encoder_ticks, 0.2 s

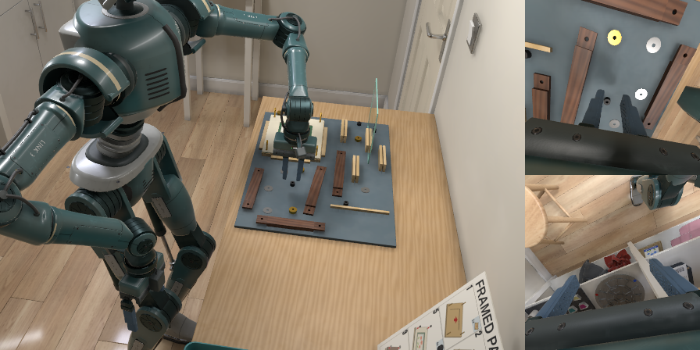R joints 74 86 -125 129 -130 54 -123, 222 -353 16, 0 -1 -100, 1 100 -1, 110. L joints 74 41 -99 107 -107 74 -9, 401 148 72, -1 -2 -100, -98 -19 2, 27. Torso joints 459. Base. Camera 693 -1023 1003, -24 75 -61, 94 33 4
2886,3031,622,3518,573,2660,652,110,2890,2512,918,3270,831,2893,1943,27,459,0,0,2048

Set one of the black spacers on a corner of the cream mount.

2886,3031,622,3518,573,2659,651,110,2880,2549,899,3275,810,2874,1922,27,459,0,0,2048
